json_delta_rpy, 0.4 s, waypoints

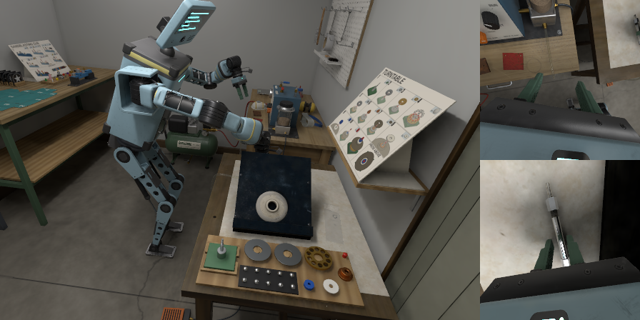R 618 -237 30, 19 -14 -97, 10 -98 16, 26. L 483 272 280, 38 -19 -91, -42 -91 1, 65. Base. Camera 471 -1318 756, 1 86 -51, 100 3 8

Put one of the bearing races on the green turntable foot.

{"right": {"position": {"x": 0.4, "y": 5.5, "z": 93.9}}, "left": {"position": {"x": -0.1, "y": 0.1, "z": 0.3}}, "base": {"forward": -0.1, "left": -0.2, "turn_left": 0.0}}
